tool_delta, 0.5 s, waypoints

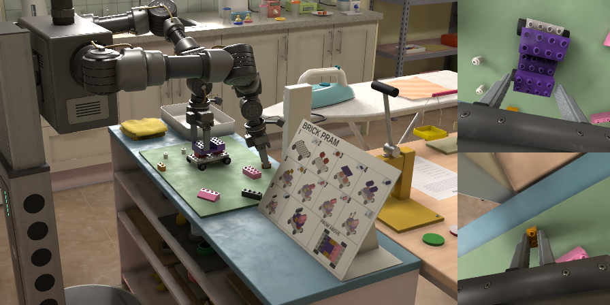R 125 811 1897, 25 97 5, 19 0 -98, 14. L -96 750 1921, 0 100 0, 51 0 -86, 75. Base. Camera 842, 0 38 93, 100 0 0

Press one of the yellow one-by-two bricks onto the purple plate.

R488495475500500498486 L434483453500500580500
